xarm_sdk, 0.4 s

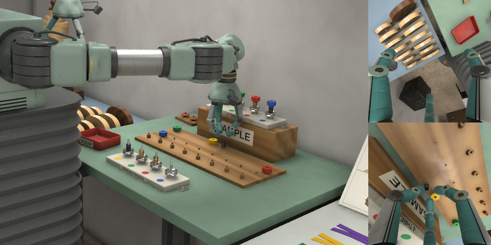R 615 -221 63, -1 0 -100, -50 87 0, 24, tips 0 -20 146, 17 10 146, -17 10 146. L 382 232 260, 0 0 -100, 0 -100 0, 142, tips 0 82 147, 71 -41 147, -71 -41 147. Base. Camera -494 -1268 559, 64 70 -30, 75 -66 4
right.set_servo_cartesian([614.8, -220.8, 62.9, 179.8, -0.3, -150.1])
right.set_gripper_position(142)
right.move_thumb(0.0, -20.1, 146.5)
right.move_index(17.1, 9.8, 146.5)
right.move_middle(-17.0, 10.2, 146.4)
left.set_servo_cartesian([382.3, 231.5, 260.0, -180.0, 0.1, 0.1])
left.set_gripper_position(850)
left.move_thumb(0.0, 82.0, 146.6)
left.move_index(71.1, -41.0, 146.5)
left.move_middle(-71.1, -41.0, 146.5)
base.move(0.0, 0.0, 0.0)

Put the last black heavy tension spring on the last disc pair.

right.set_servo_cartesian([621.8, -222.8, 52.6, 180.2, 0.1, -150.1])
right.set_gripper_position(143)
right.move_thumb(0.0, -20.2, 146.5)
right.move_index(17.1, 9.9, 146.5)
right.move_middle(-16.5, 9.8, 146.6)
left.set_servo_cartesian([381.9, 231.4, 260.2, -180.0, 0.1, 0.1])
